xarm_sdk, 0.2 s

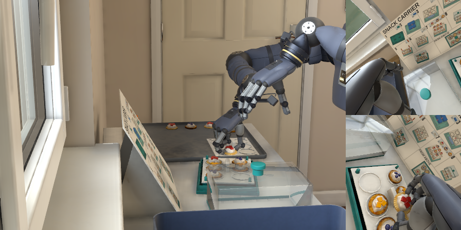R 535 59 856, 1 0 -100, 92 39 1, 25, tips 16 19 107, 16 74 107, 6 45 65, -10 42 57, -21 41 52. L 534 320 1052, 0 0 -100, -100 0 0, 96, tips 15 12 123, 21 -106 124, 4 -106 125, -13 -107 122, -28 -104 102. Base. Camera 1061 1617 1411, -21 -94 -26, -98 22 0
right.set_servo_cartesian([534.9, 58.7, 855.6, 179.6, 0.2, 112.8])
right.set_gripper_position(219)
right.move_thumb(16.2, 19.5, 106.6)
right.move_index(16.4, 73.7, 107.4)
right.move_middle(6.4, 44.7, 64.7)
right.move_ring(-9.9, 42.4, 57.1)
right.move_little(-21.4, 41.0, 52.0)
left.set_servo_cartesian([534.3, 320.4, 1051.9, 179.9, 0.0, -89.9])
left.set_gripper_position(850)
left.move_thumb(15.1, 12.0, 123.1)
left.move_index(21.1, -105.7, 124.2)
left.move_middle(4.0, -106.2, 125.3)
left.move_ring(-12.5, -106.9, 121.6)
left.move_little(-28.1, -104.4, 102.2)
base.move(0.0, 0.0, 0.0)

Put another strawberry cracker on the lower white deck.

right.set_servo_cartesian([530.0, 110.3, 851.1, 179.6, 0.2, 114.0])
right.set_gripper_position(83)
right.move_thumb(16.1, 23.0, 105.6)
right.move_index(16.4, 69.5, 105.9)
right.move_middle(6.4, 44.2, 65.0)
right.move_ring(-10.2, 41.8, 57.2)
right.move_little(-21.1, 41.0, 52.0)
left.set_servo_cartesian([534.2, 320.2, 1051.9, 179.9, 0.0, -89.9])
base.move(0.1, 0.0, 0.0)
